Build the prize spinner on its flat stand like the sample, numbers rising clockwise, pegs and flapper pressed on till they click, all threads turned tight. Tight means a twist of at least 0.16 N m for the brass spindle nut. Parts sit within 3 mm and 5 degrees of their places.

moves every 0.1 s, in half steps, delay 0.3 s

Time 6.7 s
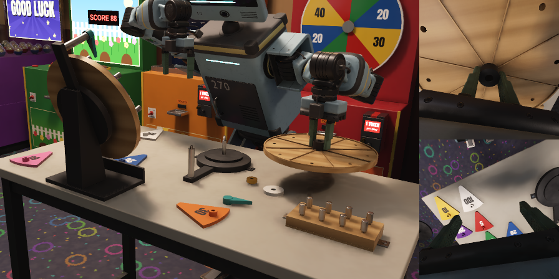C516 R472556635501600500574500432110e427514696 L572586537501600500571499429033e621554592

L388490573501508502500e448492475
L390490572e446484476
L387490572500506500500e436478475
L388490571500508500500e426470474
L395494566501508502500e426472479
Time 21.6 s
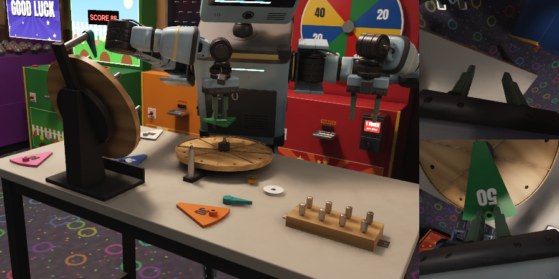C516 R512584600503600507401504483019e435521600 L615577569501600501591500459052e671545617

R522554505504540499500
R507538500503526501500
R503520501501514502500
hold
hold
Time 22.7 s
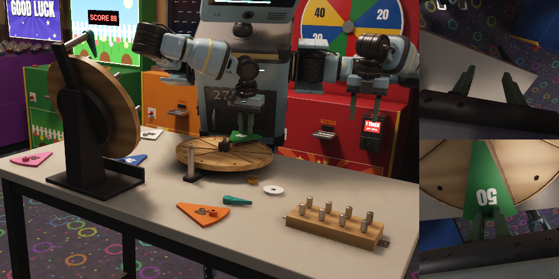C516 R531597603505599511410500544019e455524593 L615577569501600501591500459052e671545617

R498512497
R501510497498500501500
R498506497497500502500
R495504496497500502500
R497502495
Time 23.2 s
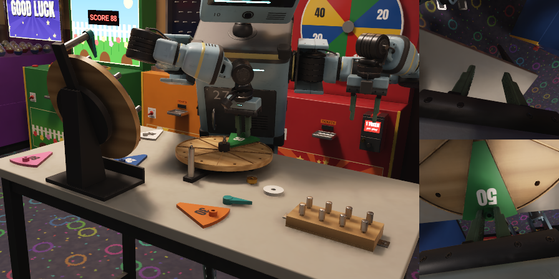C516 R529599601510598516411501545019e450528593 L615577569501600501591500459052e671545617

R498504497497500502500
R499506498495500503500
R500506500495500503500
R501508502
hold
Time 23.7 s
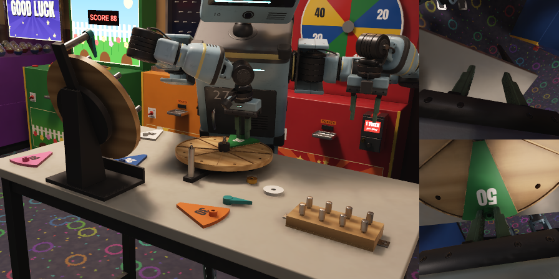C516 R529600601508599513411501545019e451527593 L615577570501600501591500459052e671545617

R501502502500500500500
hold
hold
R500502500500500500515
hold
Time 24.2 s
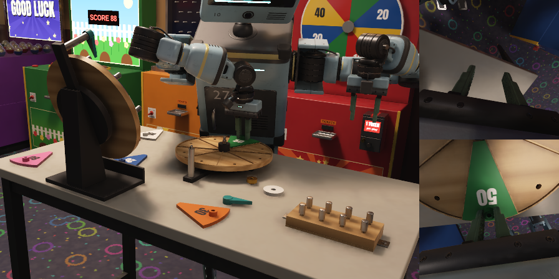C516 R529601601506599511411500545019e452527593 L615577569501600501591500459052e671545617

hold
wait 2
R500500500
R498496501
R496478501
R484462501499500498506e480472513
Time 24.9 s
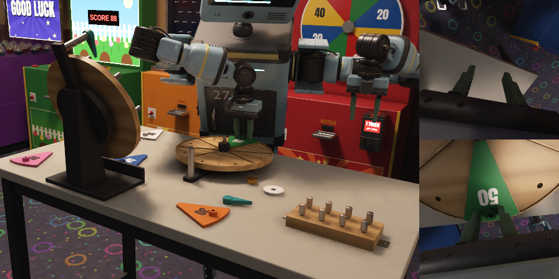C516 R529601601506599511411500545034e452527592 L615577569501600501591500459052e671545617

R447468506
R405484512498500501500
R379498512
R371504511498500501500
R368506507498500504500
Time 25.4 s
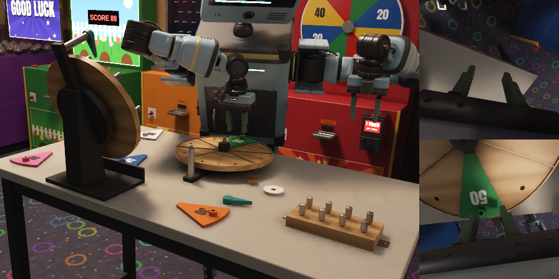C516 R524596602507599511411501545040e446523595 L615577569500600501591500459052e671545617

R368506503498500504500e384512590
R367506498498500504500e392516602
R367506494e404526608
R368506488498500504500e416530612
R368506484e435530609
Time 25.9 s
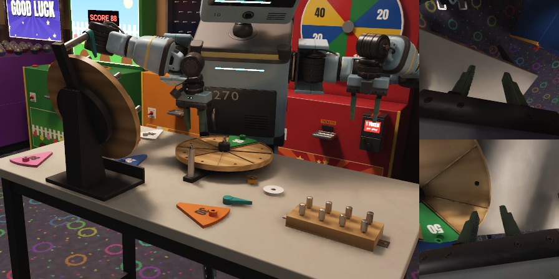C516 R489596604506599508411501545040e413525614 L615577569500600501591500459052e671545617

R369506478498500504500e450532602
R368506474e461530595
R370506470498500504500e474528577
R370506466e483524559
R369506461498500504500e490518543
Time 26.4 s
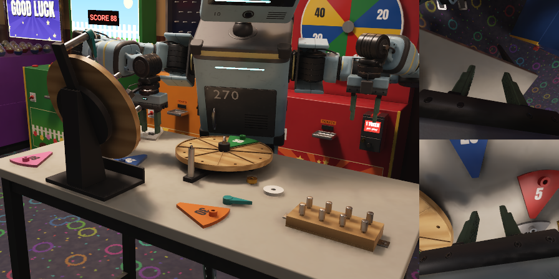C516 R450598601504600506411501545040e392533645 L615577569500600501591500459052e671545617

R372506457e495510525
R374504451498500504500e499502506
R375506448
R378506446497500502500
R380506440497500502500
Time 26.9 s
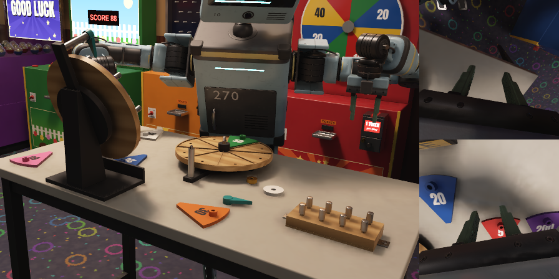C516 R415600591503600504411501545040e387539660 L615577569501600501591500459052e671545617

R382504436496500505500
R385504434
R396504436497500502500e526496423
R412504443e531496423
R435502456
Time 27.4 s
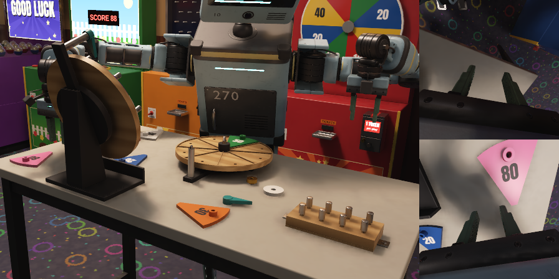C516 R386601577502600502411501545040e389539652 L615577569501600501591500459052e671545617

R459502470498500504500
R482502483
R495500492
hold
hold
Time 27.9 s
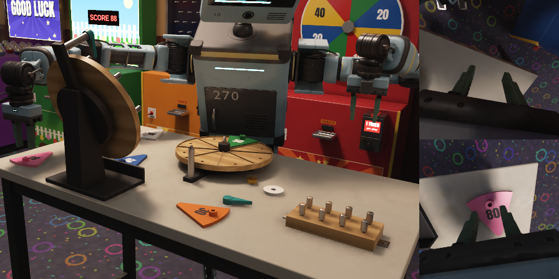C516 R364603565501600500411501545040e395539634 L615577569501600501591500459052e671545617

R500514500
R499528503
R499536503
R500532500
R500530500
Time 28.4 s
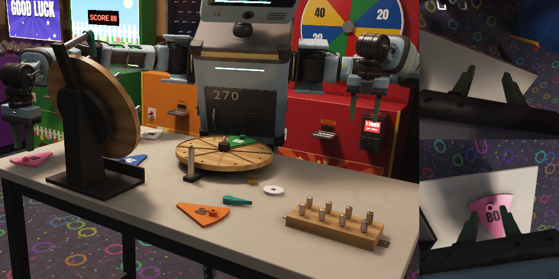C516 R364605564500600500411500545040e396540633 L615577569501600501591500459052e671545617

R500524500500498500460
R500514500
hold
hold
R500496500
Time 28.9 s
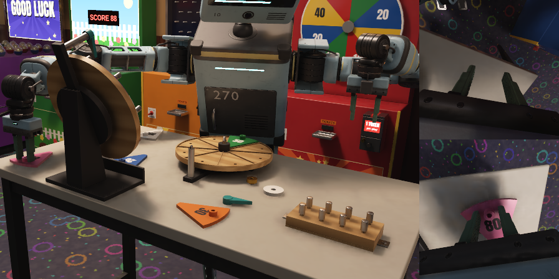C516 R364612565500600500411500545027e396544633 L615577569501600501591500459052e671545617

R503478505498496501500
R508460516498490501500
R523458542500482500500
R538466566502476499500
R553472580502472499500
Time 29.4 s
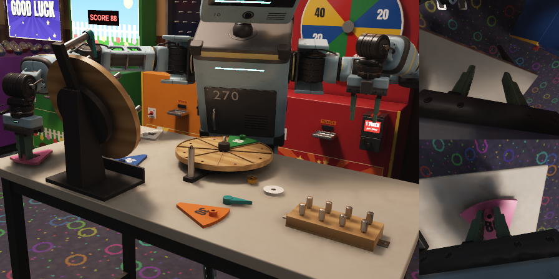C516 R364609565500600499410500543019e395543634 L615577569501600501591500459052e671545617

R568472585502466499500
R583470582502464499500
R594468577502462499500
R603470569502462499500
R612472558502462499500
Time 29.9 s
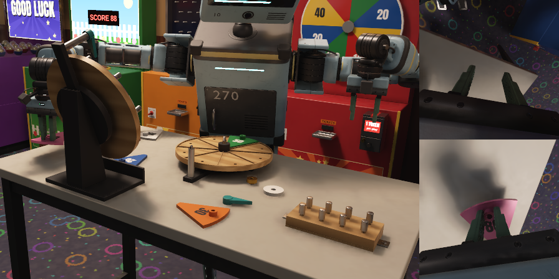C516 R378600584499600499402500517019e387540658 L615577569501600501591500459052e671545617

R619474546503462498500
R622476537503462498500
R625476526502462499500e503482479
R626478518502460499500e503472457
R628478509502460499500e506460439
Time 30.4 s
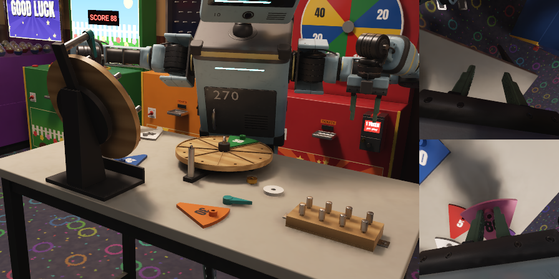C516 R408592600499600499402499481019e386543673 L615577569501600501591500459052e671545617

R631480503503462498500
R631482496503462498500
R630484491501460497500e538446389
R630484487501460497500e553440384
R629484482501462497500
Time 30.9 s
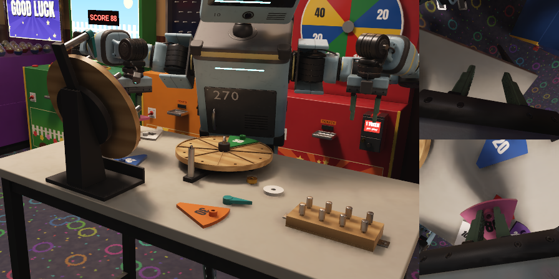C516 R442586603499600500415499448019e388535660 L615577569501600501591500459052e671545617

R632484478502462499500
R632486476502462499500
R630488472501462497500e602468397
R629488471501460497500e610472409
R628486469502460499500e616482417
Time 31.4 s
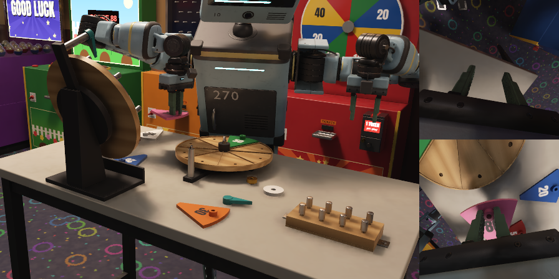C516 R477582599499600500439500420019e403521628 L615577569501600501591500459052e671545617

R631486469502462499500e618490428
R631490469501462497500e618498439
R631494469501460497500e622504449
R626510470499460498500
R620532472499462498500
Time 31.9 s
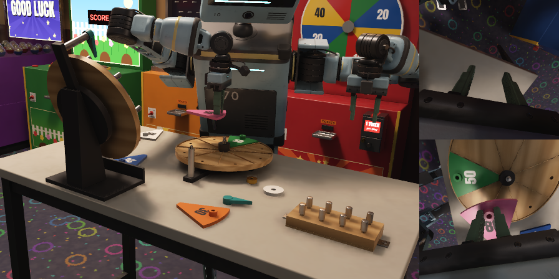C516 R507578591499600501468501405019e433514604 L615577569501600501591500459052e671545617

R599558476501464497500
R568578484502466499500
R539576491499472498500
R517558496499482498500
R506534498500490500500
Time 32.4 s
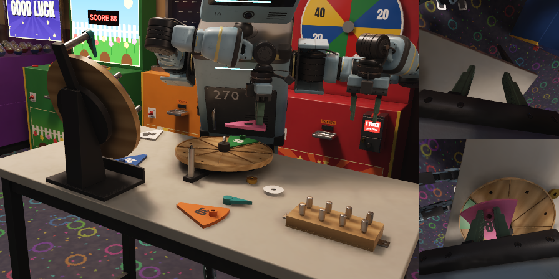C516 R540586583499600501507501400019e464520593 L615577569501600501591500459052e671545617

R503514501
hold
hold
hold
R498506497500500493500
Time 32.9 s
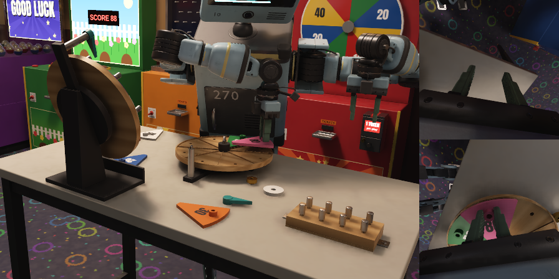C516 R544597582499600501519501402019e470529590 L615577569501600501591500459052e671545617

R495510496501500487500
R496512498502500489500
R500512500
R498510501499500503500
R494506499
R493504497498500504500
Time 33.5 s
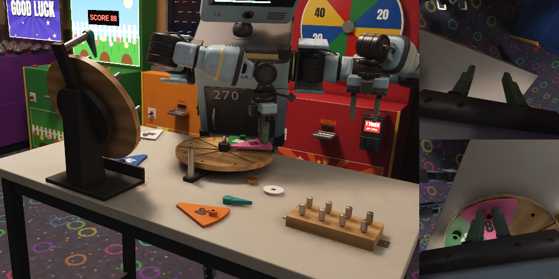C516 R543598582505600501519500402019e465531590 L615577569501600501591500459052e671545617

R493504497
R497504499499500506500
R500506500
R503506501499500506500
R503504501
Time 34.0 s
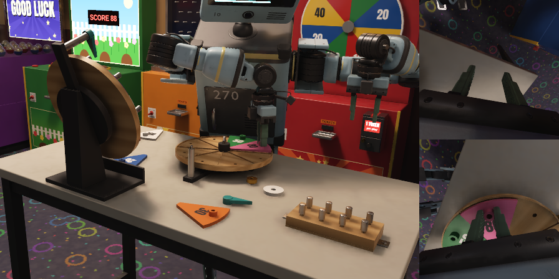C516 R542601582504600501519500402019e466531590 L615577569501600501591500459052e671545617

hold
hold
R500502500500500500515
hold
hold
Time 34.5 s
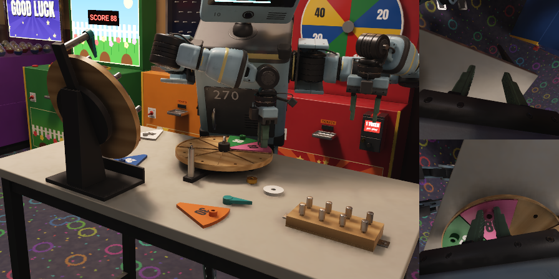C516 R542602582500600500519500402019e468531590 L615577569501600501591500459052e671545617

hold
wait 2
R500488500500498500500
R500468500498496501500e499474506
R482446498497490502506
R452434493497480502500
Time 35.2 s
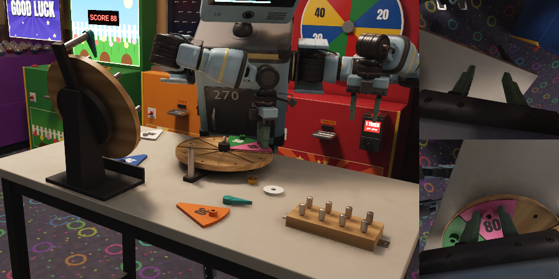C516 R542602582500600500519500402034e468531590 L615577569501600501591500459052e671545617

R417444487495472503500
R392472485493468504500
R376496483493466504500
R374512482493466504500
R374520482494466506500e393512541
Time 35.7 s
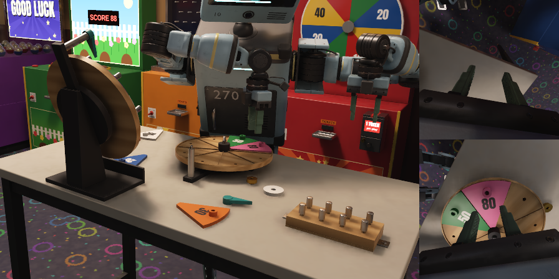C516 R536590581499600498530498405040e458523592 L615577569500600501591500459052e671545617

R375522484495466508500e394512550
R375522484495468508500e403514556
R375522484495468508500
R374522482494466509500
R374520482494466509500
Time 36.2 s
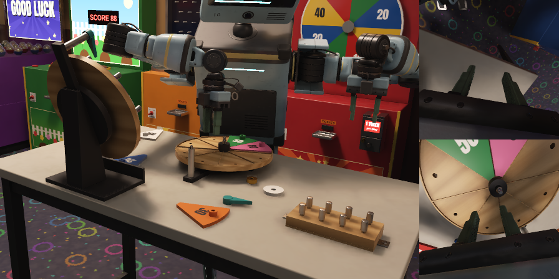C516 R498591576497599490562494422040e428526603 L615577569500600501591500459052e671545617

R375522484495468508500e427520579
R376522483495468510500
R382520484495468510500
R393518486497472509500
R416514488495478508500
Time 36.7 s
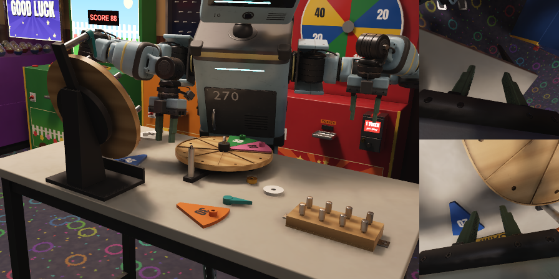C516 R464598572495598483583495445040e404532623 L615577569500600501591500459052e671545617

R442510492497484507500
R468506495
hold
R497500499500498500500
hold
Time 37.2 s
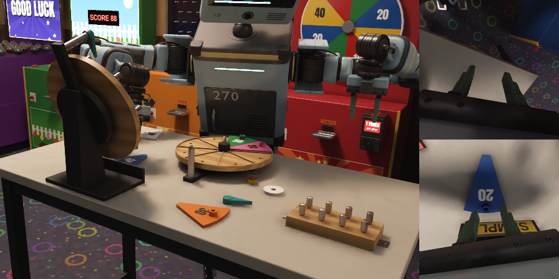C516 R438602568493597478594499466040e394537638 L615577569501600501591500459052e671545617

hold
hold
R499514496
R498528489e505502490
R498534489
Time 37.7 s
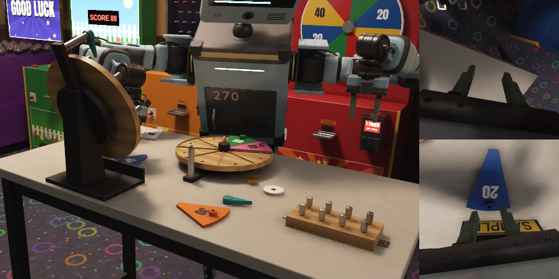C516 R437602568493597478595499468040e393538639 L615577569501600501591500459052e671545617

R498532489
R498530494
R497522495500500500460
R499514498
hold
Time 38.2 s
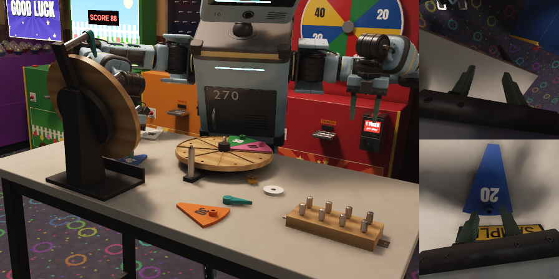C516 R436609566493597478595500468040e394539637 L615577569501600501591500459052e671545617

hold
hold
hold
R500498500500502500500
R501480502500510500500
R508460505502520499500
